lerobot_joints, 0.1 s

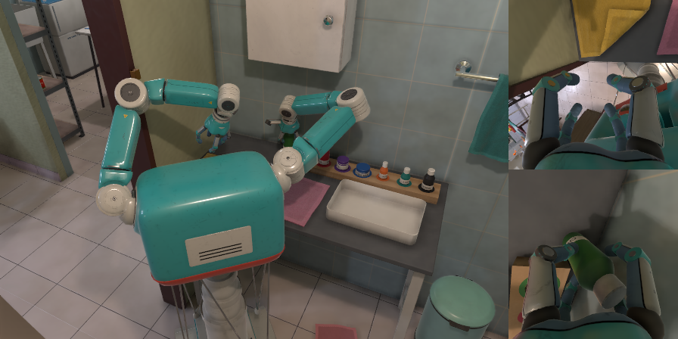R joints 118 91 -121 116 79 -57 113, 493 -431 94, 42 -15 -90, 38 -87 32, 53, tips 0 -36 123, 31 0 123, 0 30 123, -35 0 124. L joints 144 16 -75 92 -59 103 11, 268 -56 275, 34 30 -89, 1 -95 -31, 56, tips 0 34 123, 35 0 123, 0 -35 123, -35 0 123. Torso joints 323. Base. Camera -925 95 1020, 78 -20 -59, -27 -96 -3
{"right_j1.pos": 118.2, "right_j2.pos": 91.2, "right_j3.pos": -120.7, "right_j4.pos": 115.9, "right_j5.pos": 79.4, "right_j6.pos": -57.4, "right_j7.pos": 113.3, "right_grip.pos": 42, "right_thumb_x.pos": 0.0, "right_thumb_y.pos": -36.2, "right_thumb_z.pos": 123.3, "right_index_x.pos": 30.7, "right_index_y.pos": 0.0, "right_index_z.pos": 123.4, "right_middle_x.pos": 0.0, "right_middle_y.pos": 30.4, "right_middle_z.pos": 123.4, "right_ring_x.pos": -35.4, "right_ring_y.pos": 0.0, "right_ring_z.pos": 123.7, "left_j1.pos": 144.1, "left_j2.pos": 16.2, "left_j3.pos": -75.3, "left_j4.pos": 92.0, "left_j5.pos": -59.1, "left_j6.pos": 102.9, "left_j7.pos": 11.3, "left_grip.pos": 44, "left_thumb_x.pos": 0.0, "left_thumb_y.pos": 34.4, "left_thumb_z.pos": 122.9, "left_index_x.pos": 34.5, "left_index_y.pos": 0.0, "left_index_z.pos": 123.3, "left_middle_x.pos": 0.0, "left_middle_y.pos": -34.5, "left_middle_z.pos": 123.3, "left_ring_x.pos": -34.5, "left_ring_y.pos": 0.0, "left_ring_z.pos": 123.3, "t1.pos": 322.5, "forward.pos": 0.0, "left.pos": 0.0, "turn_left.pos": 0.0}

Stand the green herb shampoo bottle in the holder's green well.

{"right_j1.pos": 118.2, "right_j2.pos": 91.2, "right_j3.pos": -120.7, "right_j4.pos": 115.9, "right_j5.pos": 79.4, "right_j6.pos": -57.4, "right_j7.pos": 113.3, "right_grip.pos": 38, "right_thumb_x.pos": 0.0, "right_thumb_y.pos": -34.2, "right_thumb_z.pos": 122.4, "right_index_x.pos": 27.1, "right_index_y.pos": 0.0, "right_index_z.pos": 122.5, "right_middle_x.pos": 0.0, "right_middle_y.pos": 26.9, "right_middle_z.pos": 122.6, "right_ring_x.pos": -32.5, "right_ring_y.pos": 0.0, "right_ring_z.pos": 122.7, "left_j1.pos": 144.1, "left_j2.pos": 16.2, "left_j3.pos": -75.3, "left_j4.pos": 92.0, "left_j5.pos": -59.1, "left_j6.pos": 102.9, "left_j7.pos": 11.3, "left_grip.pos": 44, "left_thumb_x.pos": 0.0, "left_thumb_y.pos": 34.4, "left_thumb_z.pos": 122.9, "left_index_x.pos": 34.3, "left_index_y.pos": 0.0, "left_index_z.pos": 123.3, "left_middle_x.pos": 0.0, "left_middle_y.pos": -34.2, "left_middle_z.pos": 123.3, "left_ring_x.pos": -34.3, "left_ring_y.pos": 0.0, "left_ring_z.pos": 123.3, "t1.pos": 322.5, "forward.pos": 0.0, "left.pos": 0.0, "turn_left.pos": 0.0}
